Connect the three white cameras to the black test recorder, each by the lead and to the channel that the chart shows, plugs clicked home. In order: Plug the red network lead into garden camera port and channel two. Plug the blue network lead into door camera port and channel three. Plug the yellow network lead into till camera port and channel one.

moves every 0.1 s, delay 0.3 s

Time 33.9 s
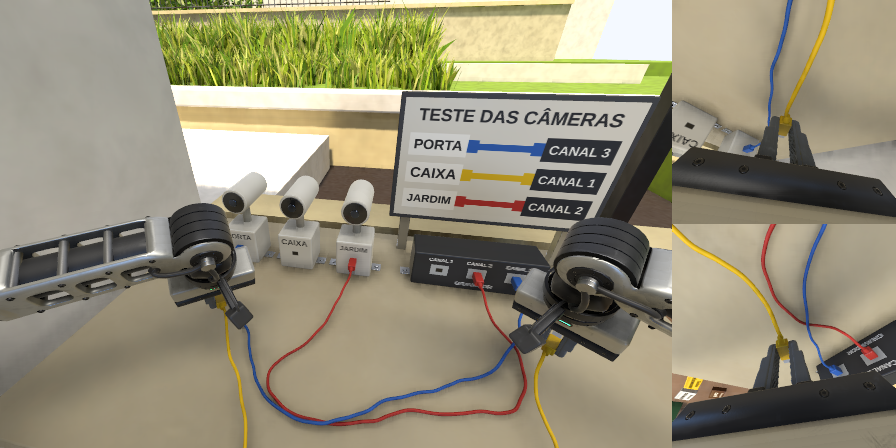C530 R579593327527593525430501571015e615559268 L455593349481589542408500460015e403549293

R463498539501484500500 L530499528500516500500
R467501537501484500500 L528501528500517499500
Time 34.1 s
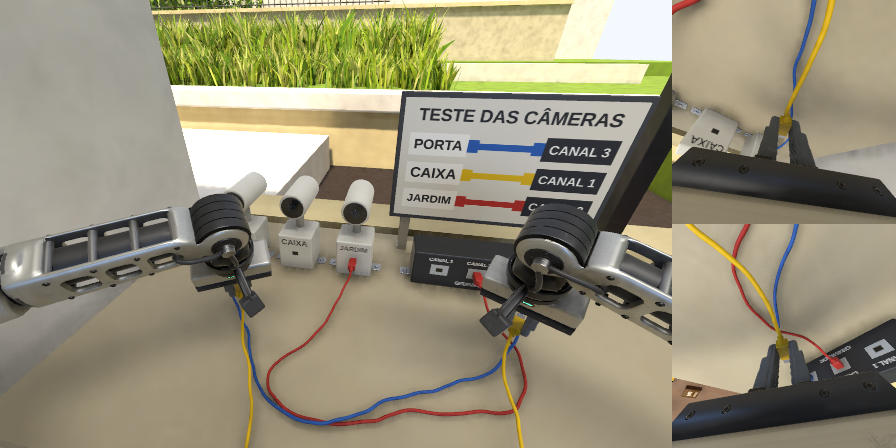C530 R571593336523593528422500562015e609559275 L462593355486589544404499472015e407549296

R472505534501484501500 L525504526500517499500
R482511528500484501500 L518510522501517500500
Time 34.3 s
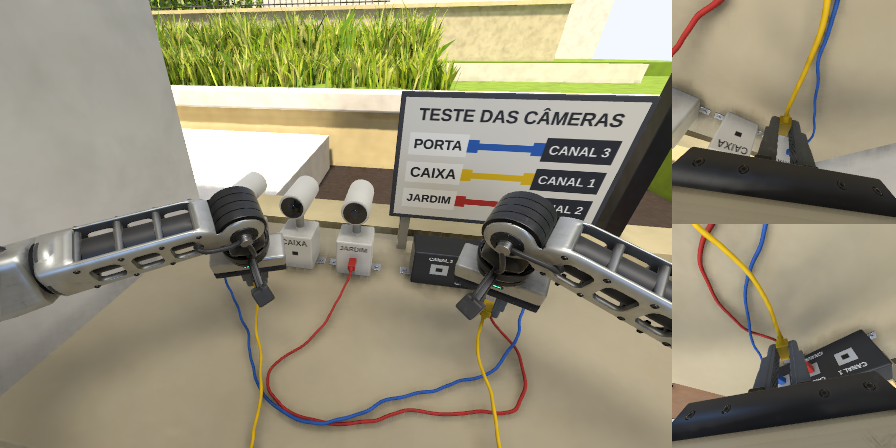C530 R563593344519593531415500552015e603559282 L469593361492588546401499484015e413548300

R492515522500485500500 L512515518501516500500
R499515514501488501500 L506515512500512500500
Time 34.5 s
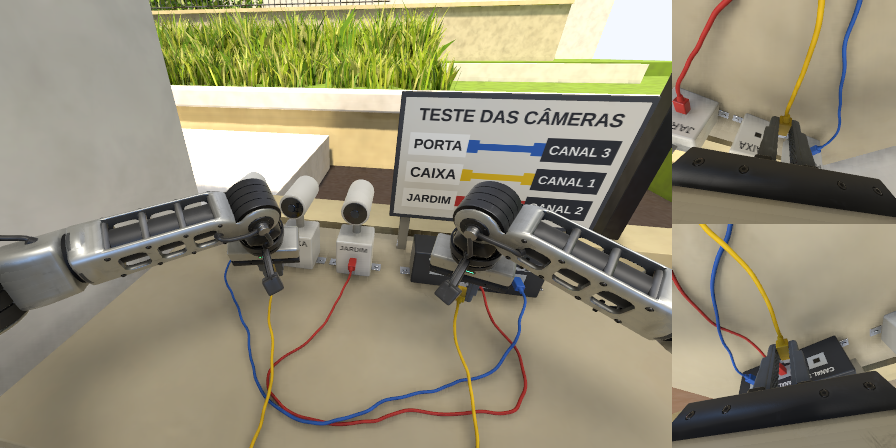C530 R556593352516593533409500542015e597558286 L475593367498589546400500497015e417548302

R500511508501492501500 L503510507500507500500
R501505503 L501505503500504499500
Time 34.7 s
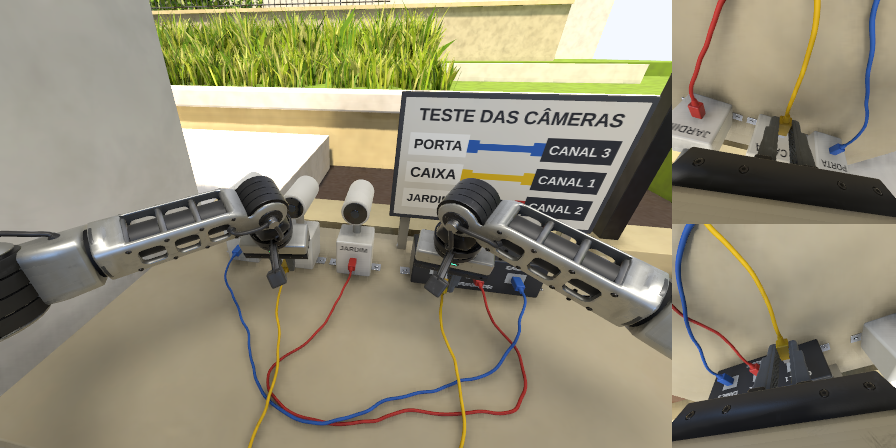C530 R552596358511593535405500531015e595558288 L478596372504588546400499509015e419549302

R500502501500499500500
hold
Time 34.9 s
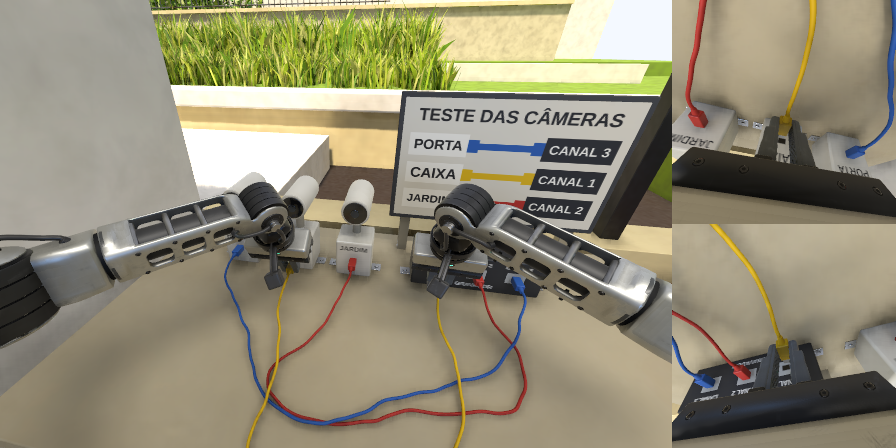C530 R552599360508593536403500523015e595559287 L479598374508589546401499517015e420550302

R501500500 L500500500
hold
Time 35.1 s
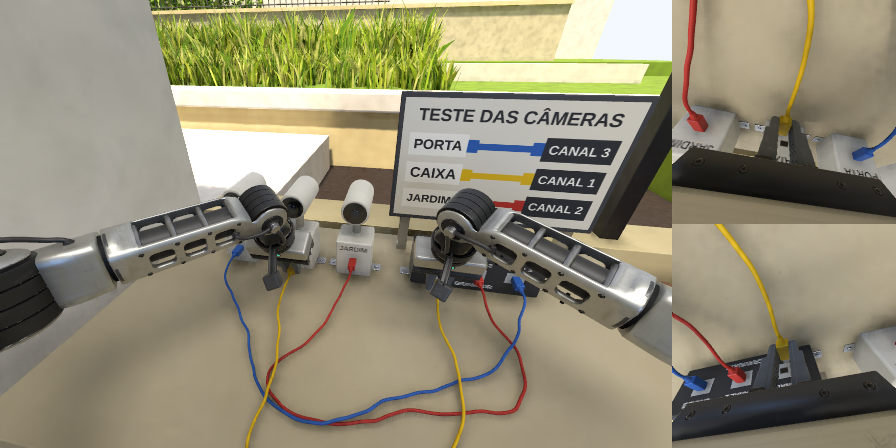C530 R552600361507593536402499521015e595559287 L479599375509588546402500520015e420551302

hold
R502499501 L499500502
